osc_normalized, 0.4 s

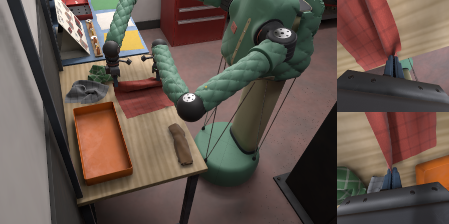R 808 -79 933, -1 18 -98, -1 98 18, 2. L 564 -71 933, 0 1 -100, -53 -85 0, 3. Base. Camera 966 1176 2011, -25 -65 -72, -95 31 5

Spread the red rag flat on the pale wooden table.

[0.002, -0.177, -0.168, 0.041, -0.001, -0.001, 0.99, -0.003, -0.174, -0.168, -0.004, 0.002, -0.062, 0.90, 0.000, 0.000, 0.000]
